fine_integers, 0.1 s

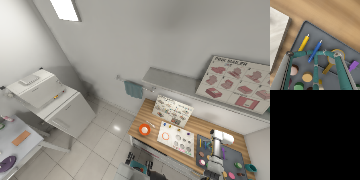R 533 -629 17, 0 0 -100, -9 -100 0, 7, tips 0 -15 199, 6 6 197, -2 6 198. Base. Camera 54 16 1163, 62 25 -74, 36 -93 -1
53252,-62883,1679,31365,-1448,56,737,0,-1476,19879,627,622,19734,-224,628,19849,0,0,0

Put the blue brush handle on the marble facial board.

53252,-62855,2387,31416,-1313,163,1288,0,443,19186,-1167,-680,18836,1814,-1058,18661,1,3,2
